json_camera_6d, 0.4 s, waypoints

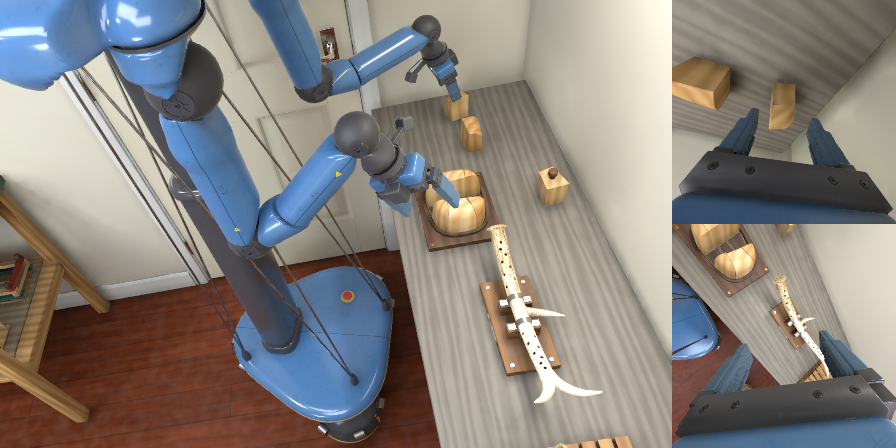R 172 -38 1028, 62 47 63, 75 -15 -64, 94. L 321 -384 1567, 43 46 78, -33 -72 61, 68. Base. Camera 1130, -17 -62 -77
{"right": {"position": [0.172, -0.038, 1.028], "rotation": [0.210, -0.870, 0.445, 0.754, -0.146, -0.641], "gripper": 0.094}, "left": {"position": [0.321, -0.384, 1.567], "rotation": [-0.842, 0.516, 0.155, -0.330, -0.721, 0.609], "gripper": 0.068}, "base": [0.000, 0.000, 0.000]}

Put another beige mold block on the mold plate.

{"right": {"position": [0.172, -0.038, 1.028], "rotation": [0.210, -0.871, 0.444, 0.755, -0.145, -0.640], "gripper": 0.094}, "left": {"position": [0.357, -0.351, 1.624], "rotation": [-0.843, 0.513, 0.161, -0.320, -0.719, 0.617], "gripper": 0.062}, "base": [0.000, 0.000, 0.000]}
